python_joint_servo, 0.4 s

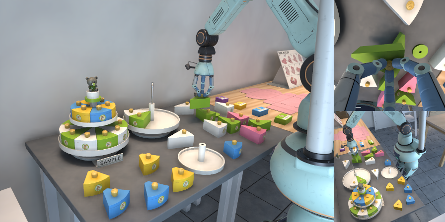R joints 9 29 99 1 44 99, 486 -83 136, -1 0 -100, -33 -94 1, 11, tips 0 -14 146, 12 7 146, -11 7 146. Torso joints 273. Base. Camera -232 819 455, 68 -65 -34, -67 -74 5
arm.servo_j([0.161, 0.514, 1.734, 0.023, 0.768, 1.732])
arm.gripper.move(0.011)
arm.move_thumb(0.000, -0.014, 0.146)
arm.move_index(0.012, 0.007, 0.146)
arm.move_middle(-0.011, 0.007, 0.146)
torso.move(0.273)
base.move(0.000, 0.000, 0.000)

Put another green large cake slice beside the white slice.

arm.servo_j([0.030, 0.584, 1.591, 0.007, 0.834, 1.245])
arm.gripper.move(0.000)
arm.move_thumb(0.000, -0.004, 0.141)
arm.move_index(0.001, 0.000, 0.139)
arm.move_middle(0.001, 0.000, 0.139)
